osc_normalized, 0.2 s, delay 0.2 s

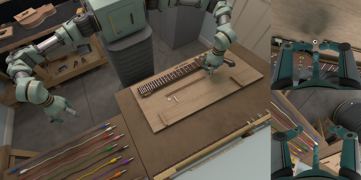R 420 -483 165, 0 0 -100, -36 93 0, 80, tips 0 -48 147, 42 24 147, -42 24 147. L 492 360 52, 0 0 -100, 73 -68 0, 18, tips 0 17 133, 15 -9 132, -15 -8 133. Base. Camera 825 -177 739, -53 9 -84, 41 90 -16

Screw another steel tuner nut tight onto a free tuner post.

[0.000, 0.000, 0.000, 0.000, 0.000, 0.000, -0.12, 0.000, 0.000, 0.000, 0.000, 0.000, 0.000, 0.000, 0.000, 0.000, 0.006, 0.013, -0.091, 0.000, 0.001, -0.062, 0.75, 0.000, 0.000, 0.000, 0.000, 0.000, 0.000, 0.000, 0.000, 0.000, 0.000, 0.000, 0.000]
